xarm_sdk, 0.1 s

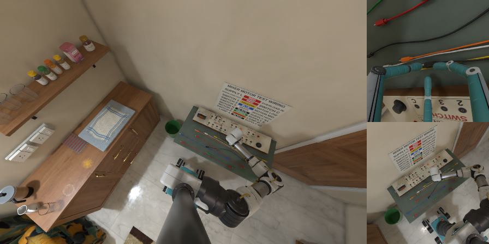R 515 -321 810, 2 -41 -91, 79 57 -23, 26, tips 0 -20 199, 17 10 200, -17 10 200. Base. Camera 30 19 1992, 37 20 -91, 46 -89 -1
arm.set_servo_cartesian([514.8, -320.8, 809.9, -165.6, 19.6, 130.6])
arm.set_gripper_position(127)
arm.move_thumb(0.0, -19.9, 199.3)
arm.move_index(16.8, 9.6, 199.7)
arm.move_middle(-16.7, 9.7, 199.7)
base.move(0.0, 0.0, 0.0)

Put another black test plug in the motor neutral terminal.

arm.set_servo_cartesian([513.3, -317.2, 808.5, -148.3, 18.3, 151.9])
arm.set_gripper_position(131)
arm.move_thumb(0.0, -20.0, 199.3)
arm.move_index(17.0, 9.8, 199.8)
arm.move_middle(-16.9, 9.9, 199.8)
base.move(0.1, 0.0, 0.0)
